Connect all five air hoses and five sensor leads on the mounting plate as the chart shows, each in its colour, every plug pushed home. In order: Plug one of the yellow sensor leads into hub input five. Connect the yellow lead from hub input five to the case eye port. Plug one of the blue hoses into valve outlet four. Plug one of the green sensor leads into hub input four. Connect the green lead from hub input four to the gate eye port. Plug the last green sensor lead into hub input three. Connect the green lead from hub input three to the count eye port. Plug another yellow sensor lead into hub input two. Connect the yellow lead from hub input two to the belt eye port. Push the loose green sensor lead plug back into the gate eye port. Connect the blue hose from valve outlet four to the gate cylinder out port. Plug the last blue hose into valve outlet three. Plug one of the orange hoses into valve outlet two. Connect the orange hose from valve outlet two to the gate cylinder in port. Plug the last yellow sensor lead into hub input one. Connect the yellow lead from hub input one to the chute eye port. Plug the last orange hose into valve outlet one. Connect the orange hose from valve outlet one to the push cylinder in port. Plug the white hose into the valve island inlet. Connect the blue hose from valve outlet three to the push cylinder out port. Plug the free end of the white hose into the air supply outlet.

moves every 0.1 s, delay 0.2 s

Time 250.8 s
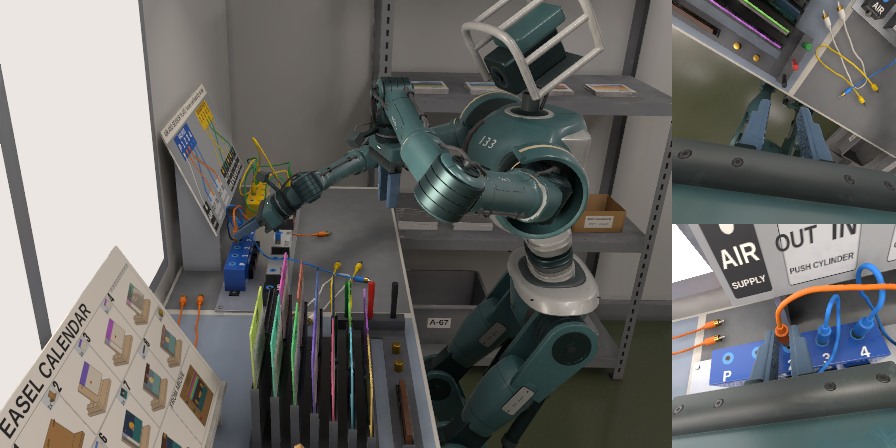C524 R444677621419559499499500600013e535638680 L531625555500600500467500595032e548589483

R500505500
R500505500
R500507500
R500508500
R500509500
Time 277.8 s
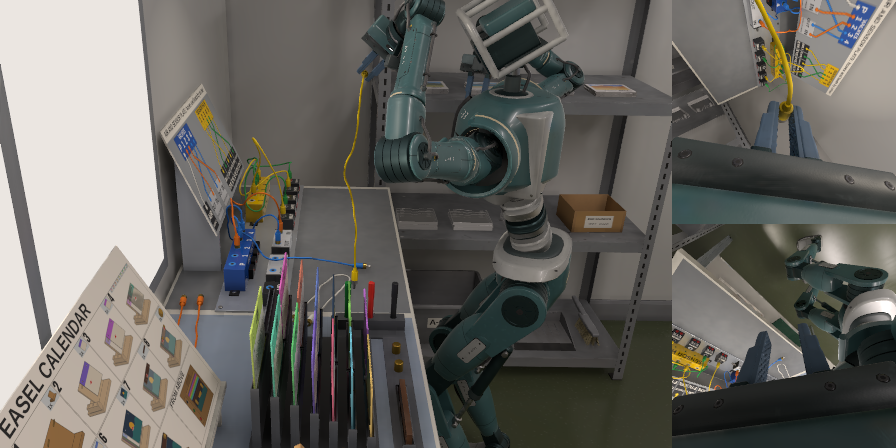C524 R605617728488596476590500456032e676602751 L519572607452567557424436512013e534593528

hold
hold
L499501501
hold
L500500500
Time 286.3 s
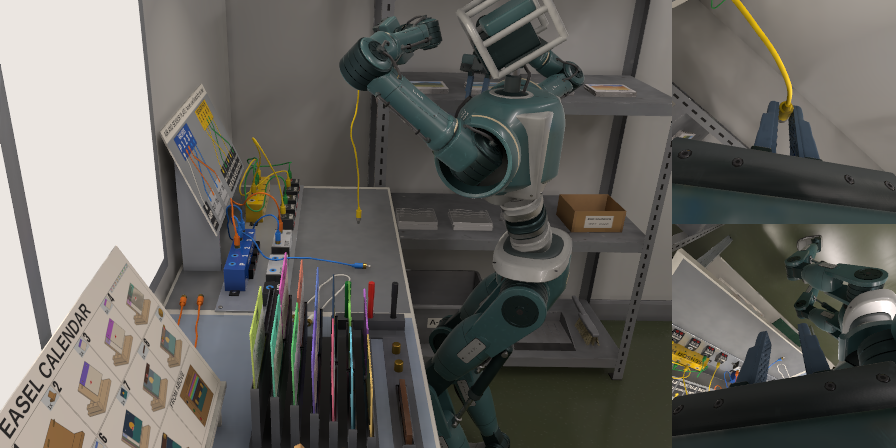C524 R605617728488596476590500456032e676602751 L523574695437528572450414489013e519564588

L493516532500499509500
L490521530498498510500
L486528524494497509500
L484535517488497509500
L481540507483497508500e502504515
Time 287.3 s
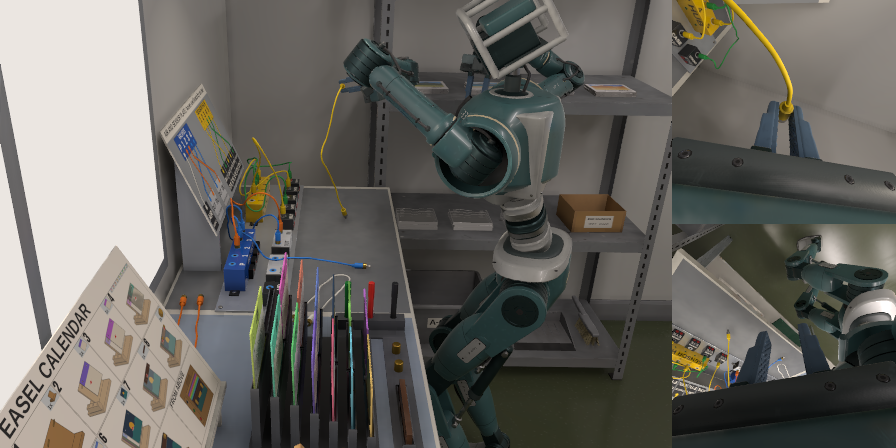C524 R605617728488596476590500456032e676602751 L508606714424531558477405521013e521568614

L468545487474499505500e497510509
L466545488472500505500e497511511
L463542488472500505500e498512512
L461539489472501505500e499514514
L458536490472502504500
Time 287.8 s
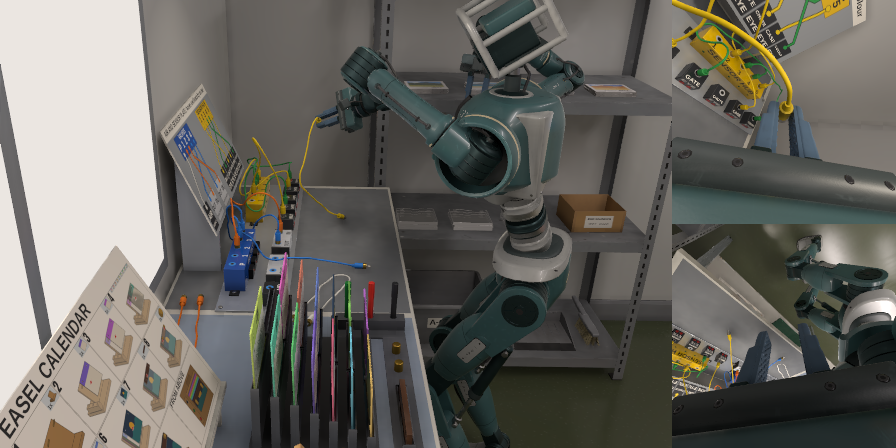C524 R605617728488596476590500456032e676602751 L491630707420547537486424564013e519572618

L456534491473502503500
L456533492472502503500e494529515
L457533493472503502500e490540513
L459535494471504500500e490549511
L460536494473504499500e495551514
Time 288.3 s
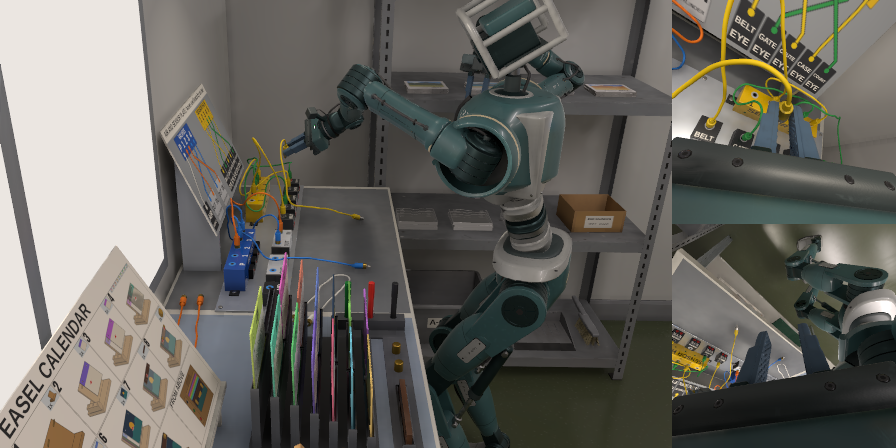C524 R605617728488596476590500456032e676602751 L467650702417554513493466594013e517584626

L465536495481503498500e498550512
L470533498491502498500
L475529498497500499500
L479523500
L485517501
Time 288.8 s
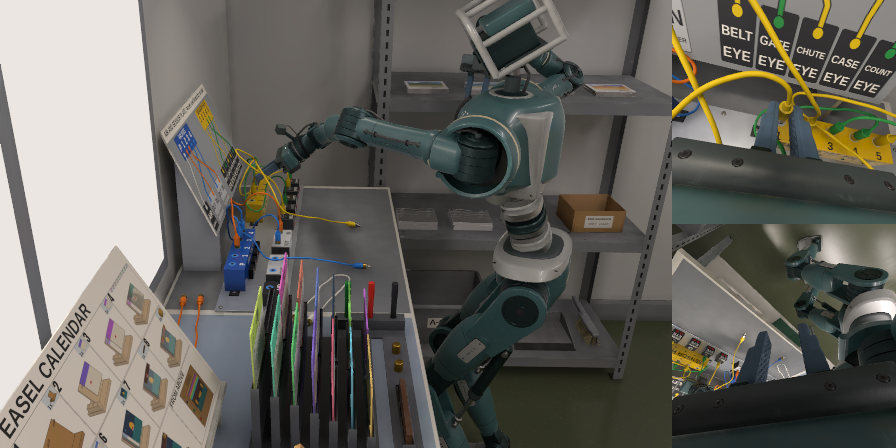C524 R605617728488596476590500456032e676603751 L448669700419558498498500600013e515609633

L489511500e505519504
L495506500
hold
hold
hold
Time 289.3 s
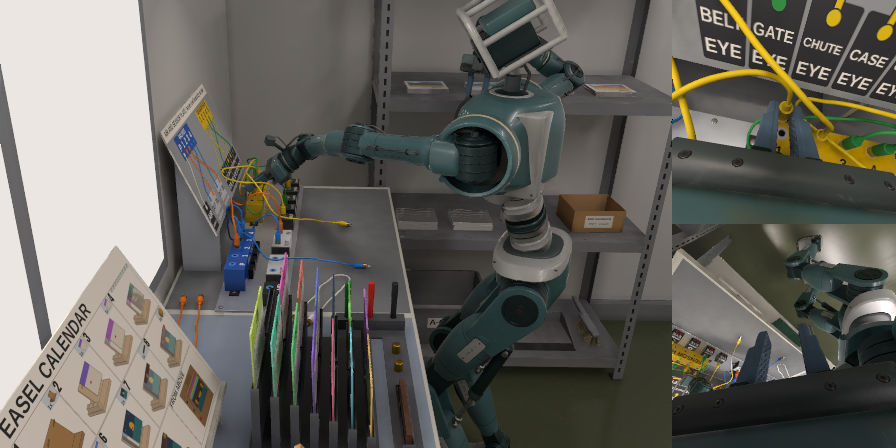C524 R605617728488596476590500456032e676602751 L442676700419559498497500600013e518621636

hold
hold
hold
L499500500500501500500
L500500500500502500500
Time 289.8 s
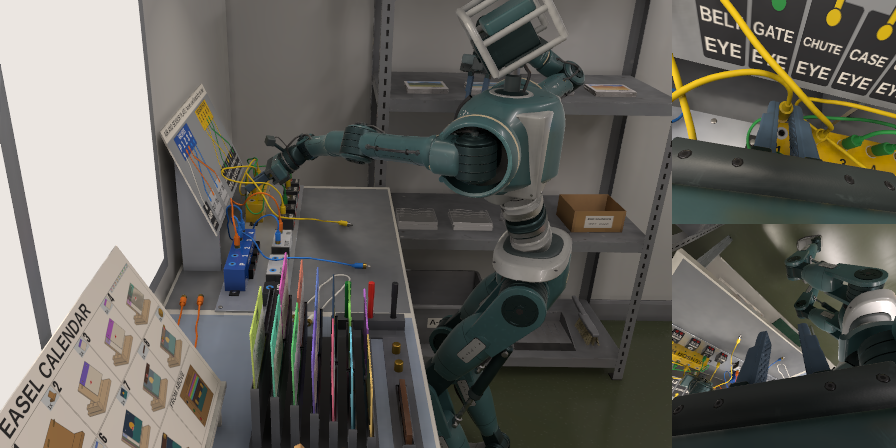C524 R605617728488596476590500456032e676602751 L442676700419558498497500600013e518621636

L500500501500503500500
L501501501499505500500
L501501501499507500500
L501502501500508499500
L501502500500508499500
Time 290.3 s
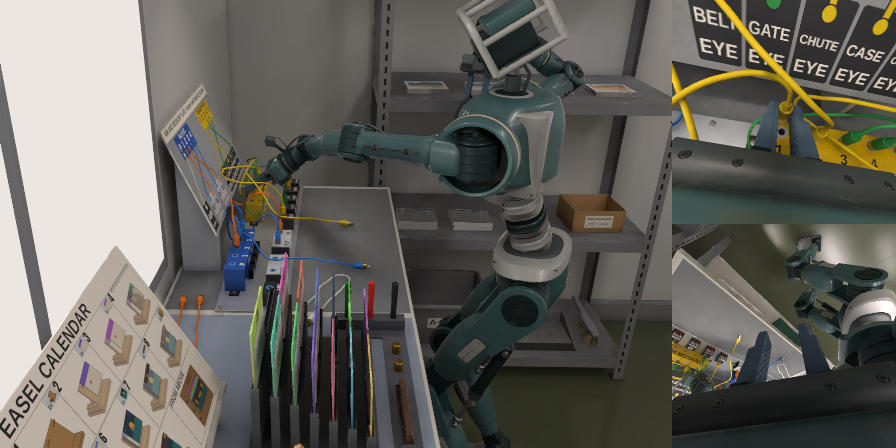C524 R605617728488596476590500456032e676602751 L442676700419558503504501600013e516619634

L501501501500507500500
L501500501500505500500
hold
hold
hold
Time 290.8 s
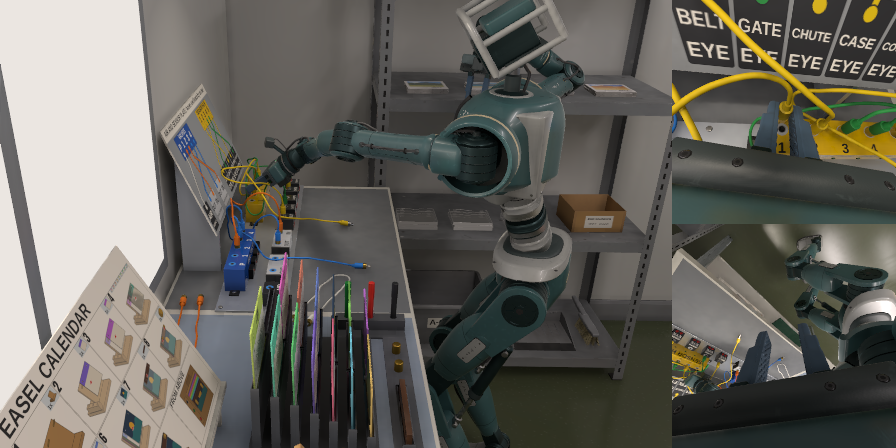C524 R605617728488596476590500456032e676602751 L443676701420559512515500599013e512617628

hold
hold
hold
hold
hold
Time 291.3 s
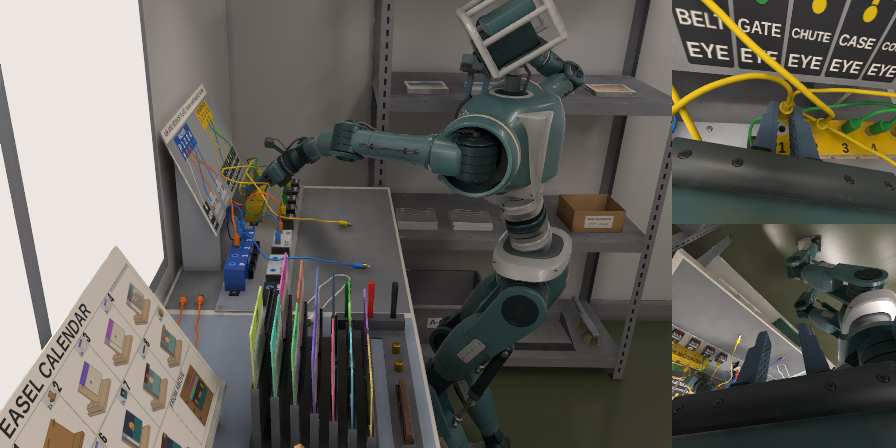C524 R605617728488596476590500456032e676602751 L443676701420559512515500599013e512616628

hold
hold
hold
hold
hold
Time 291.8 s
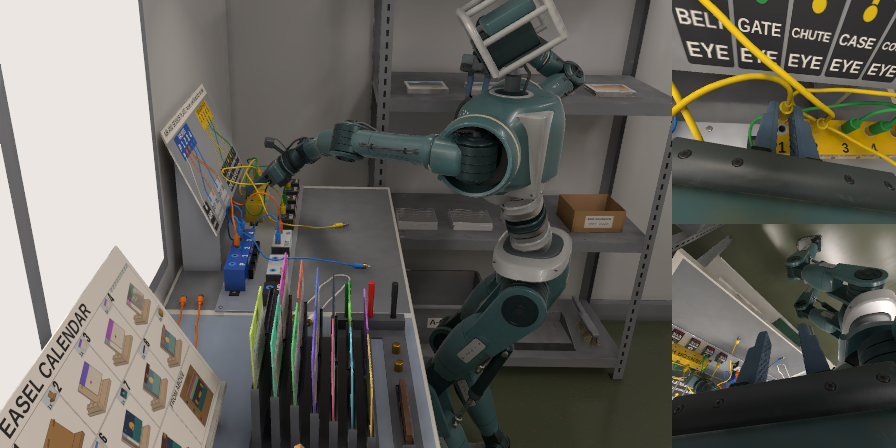C524 R605617728488596476590500456032e676602751 L443676701420559512515500599013e512616628

hold
hold
hold
hold
L501501501500500499500
